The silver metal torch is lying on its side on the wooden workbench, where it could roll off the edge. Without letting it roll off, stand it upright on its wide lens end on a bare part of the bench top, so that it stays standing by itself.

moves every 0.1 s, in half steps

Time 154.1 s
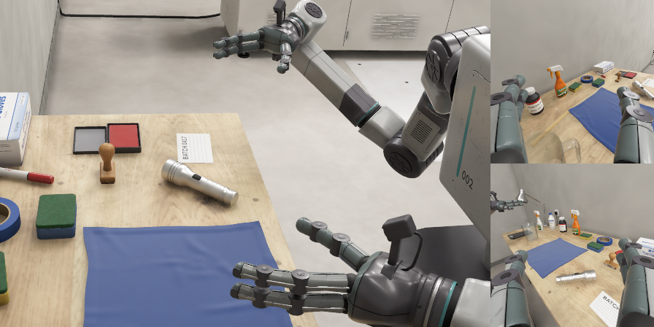C531 R519621548446508416416503554126t500425646i512574647m488574647e615670554 L523606380413507549550517585126t500575645i512426647m488426647e645650315

R503498499 L503498499
R499498497501502498500t500506500i500494500m500494500
R492498492502506496500t500512500i500489500m500489500
R481500483503512493500t500511500i500489500m500489500
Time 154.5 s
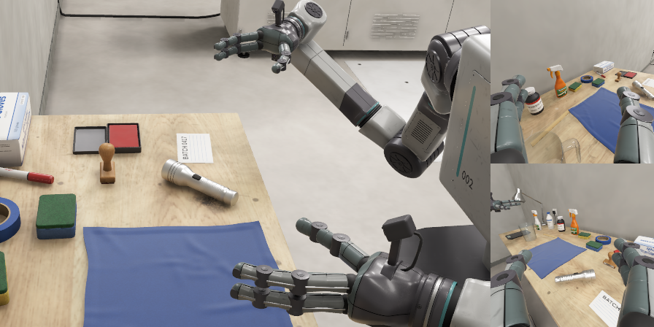C531 R517621547443509418418504557114t500434646i512565647m488565647e615670554 L523606380413507549550517585126t500575645i512426647m488426647e645650315

R472504473503520488500t500509499i500490499m500490499
R467508464504526484500t500507500i500489500m500489500
R464512461506530481500t500506500i500489500m500489500
R466514457505530478500t500506500i500488500m500488500
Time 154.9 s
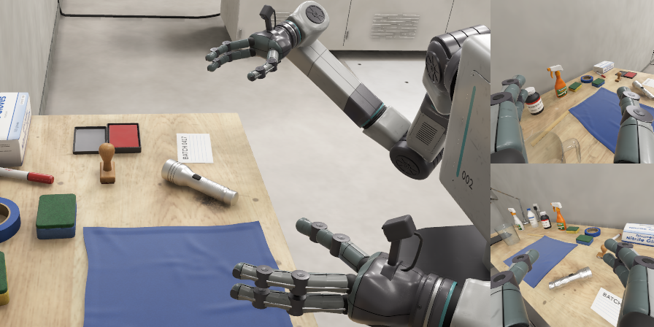C531 R509624539431520431432512572092t500443646i512552647m488552647e618670553 L523606380413507549550517585126t500575645i512426647m488426647e645650315

R469516456504530480500t500506500i500489500m500489500
R474520459506530481500t500507500i500489500m500489500
R479522458506532481500t500508500i500495500m500495500
R483524458506532481500t500509500i500495500m500495500
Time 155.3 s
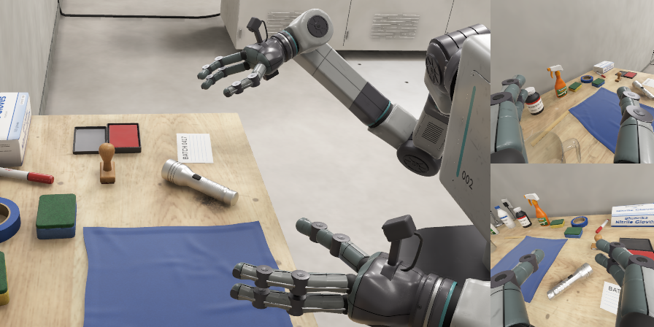C531 R503630531421534449452517586073t500451646i512542647m488542647e622668554 L523606380413507549550517585126t500575645i512426647m488426647e645650315

R487524460506530481500t500509500i500496500m500496500
R489526459505530478500t500504500i500499500m500499500
R491528459505530478500t500506499i500492499m500492499
R494528463506530481500t500502500i500499500m500499500
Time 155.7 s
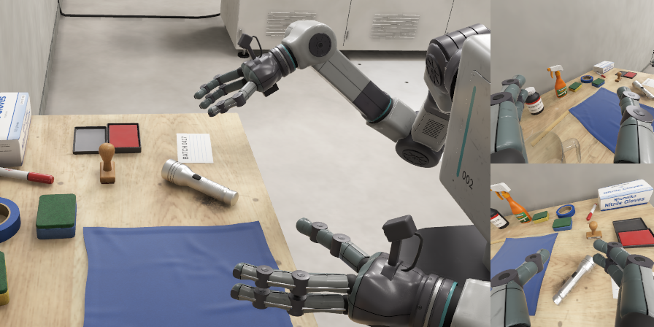C531 R500636522418548469475519595060t500459645i512536646m488536646e621666558 L523606380413507549550517585126t500575645i512426647m488426647e645650315

R497530466506530481500t500505500i500496500m500496500e460494511
R499530467505532478500t500502500i500502500m500502500e450496511
R502530470505532478500t500501500e441494512
R505530474507530479500e438494508
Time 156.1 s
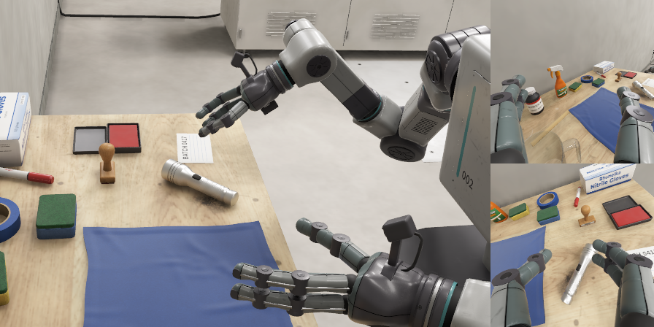C531 R499644516421561490500517599058t500461646i512537646m488537646e611665561 L523606380413507549550517585126t500575645i512426647m488426647e645650315

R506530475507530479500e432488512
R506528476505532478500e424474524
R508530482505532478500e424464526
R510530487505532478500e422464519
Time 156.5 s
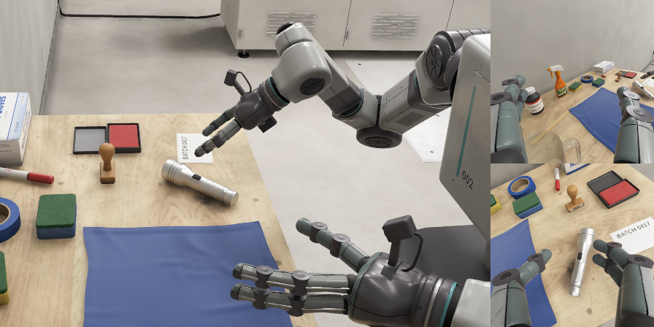C531 R501651512432572510525511596059t500461646i512538646m488538646e596660565 L523606380413507549550517585126t500575645i512426647m488426647e645650315

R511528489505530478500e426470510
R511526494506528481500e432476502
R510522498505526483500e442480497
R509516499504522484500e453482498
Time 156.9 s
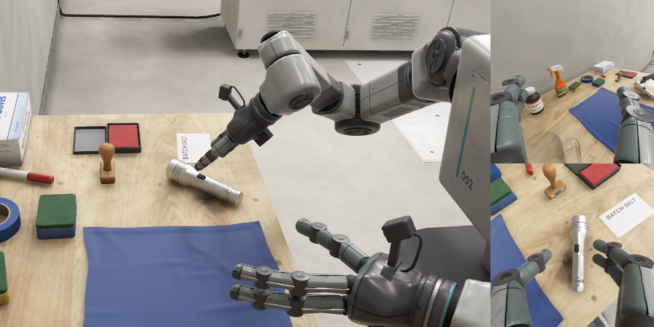C531 R503657511446580526545502589059t500461646i512538646m488538646e582654566 L523606380413507549550517585126t500575645i512426647m488426647e645651315

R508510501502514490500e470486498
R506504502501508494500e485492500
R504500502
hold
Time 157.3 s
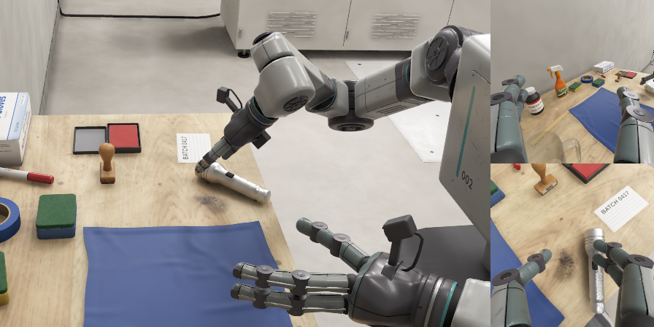C531 R504658511450582529550500586059t500461646i512538646m488538646e578652566 L523606380413507549550517585126t500575645i512426647m488426647e645650315

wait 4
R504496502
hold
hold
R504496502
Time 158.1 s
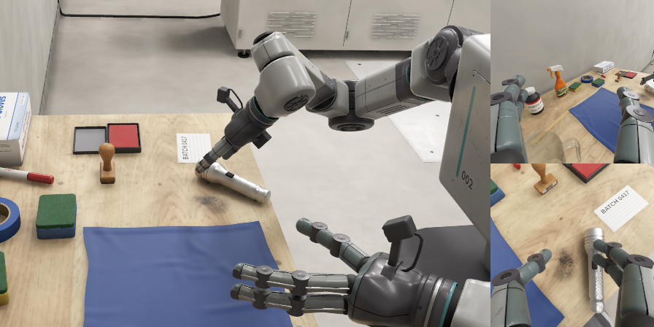C531 R504658511450582529550500587059t500461646i512538646m488538646e578652566 L523606380413507549550517585126t500575645i512426647m488426647e645650315

R512496503
R524498506e508482521
R539500510500502500500e517468538
R550504515500504500500e524458545
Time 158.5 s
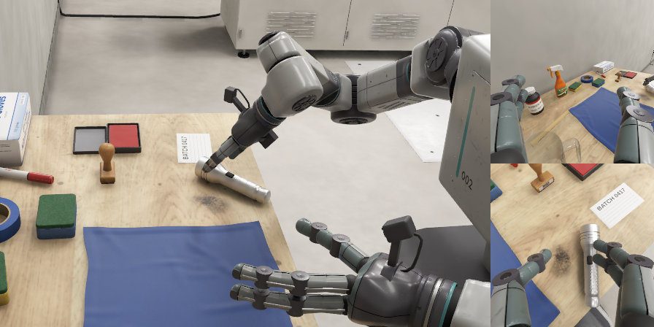C531 R508658512451582529551500586059t500461646i512538646m488538646e580649570 L523606380413507549550517585126t500575645i512426647m488426647e645650315

R549512517500504500500e528454547
R539524516500504500500t500503500i500497500m500497500e527450544
R523534516500504500500t500505500i500495500m500495500e521452537
R509538515t500505500e513454530
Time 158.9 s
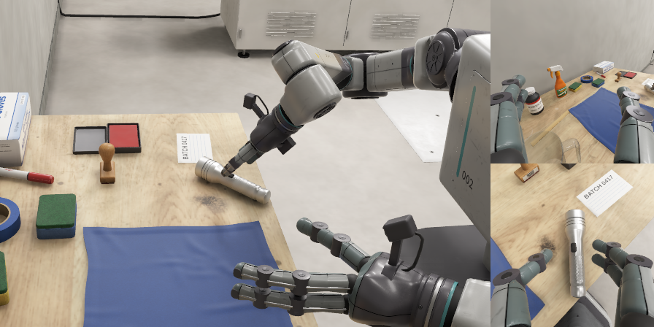C531 R516663516451582531553500585055t500464646i512536646m488536646e586638580 L523605380413507549550517585126t500575645i512426647m488426647e645650315

R500538511t500505500i500495500m500495500e504460521
R494532508t500501500i500499500m500499500e498462519
R492530508t500508498i500494499m500494499e495466513
R492526508t500503500i500498500m500498500e493474510
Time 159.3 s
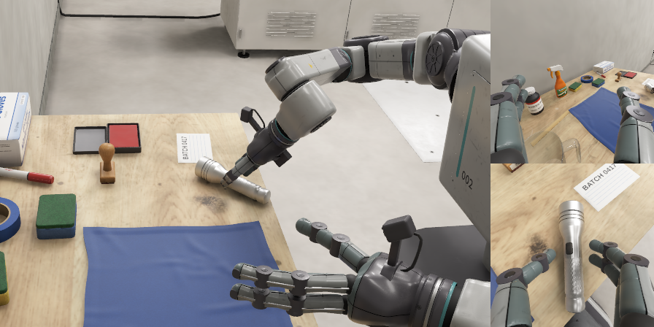C531 R515671518451582531553500585046t500468645i512531646m488531646e586630584 L523606380413507549550517585126t500575645i512426647m488426647e645650315

R496518505t500505500i500495500m500495500e496484505
R498510504t500503501i500496501m500496501
R499502502t500504500i500496500m500496500
Rt500505500i500495500m500495500
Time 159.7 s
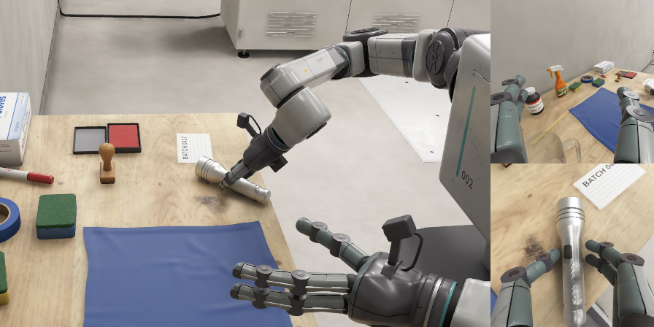C531 R514675519451582531553500585035t500474645i512526647m488526647e586627584 L523606380413507549550517585126t500575645i512426647m488426647e645650315

Rt500505500i500495500m500495500
Rt500505500i500495500m500495500
Rt500502500i500495500m500495500
Rt500499500i500495500m500495500
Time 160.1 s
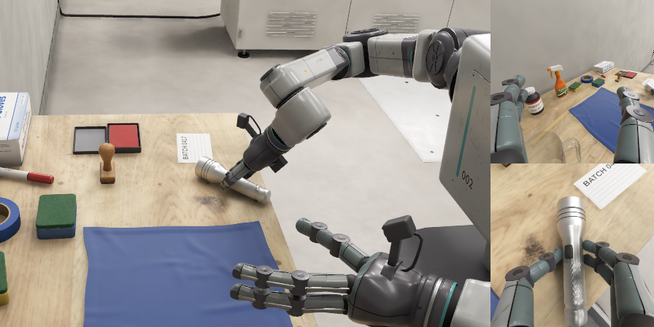C531 R514675519451582531553500585026t500478646i512521647m488521647e586628584 L523606380413507549550517585126t500575645i512426647m488426647e645650315

Rt500502499i500498499m500499499
Rt500514495i500492497m500492497
Rt500525490i500485494m500485494
R502492501t500529486i500479492m500479492
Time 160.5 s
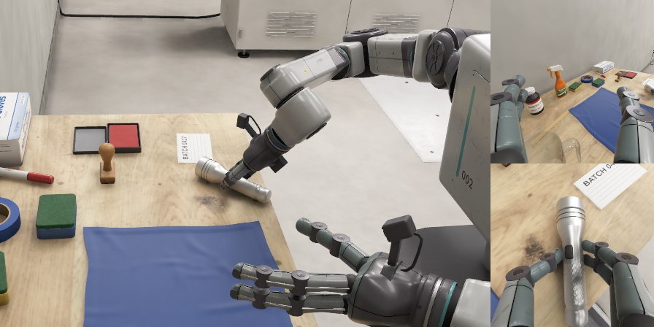C531 R514675519451582531553500585022t500480645i512520646m488520646e586628584 L523606380413507549550517585126t500575645i512426647m488426647e645650315

R502486501498502499500t500527487
R502474501491502501500i500478491m500478491
R500466500484504502500
R499464502480506502500
